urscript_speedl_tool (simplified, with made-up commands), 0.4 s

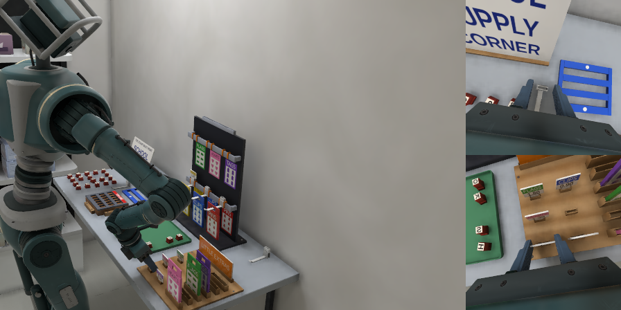R -207 839 1256, 41 87 29, 58 0 -82, 43. L -425 818 1919, 43 87 26, 52 0 -85, 40. Base. Camera 866, 2 34 94, 100 -7 0

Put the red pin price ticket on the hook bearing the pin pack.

right: speedl(in_tool([0.054, -0.004, -0.062, 0.00, 0.00, 0.00]), a=5)
right: rq_move(166)
left: speedl(in_tool([0.000, 0.000, 0.000, 0.00, 0.00, 0.00]), a=5)
left: rq_move(163)
set_base([0.000, 0.000, 0.000])
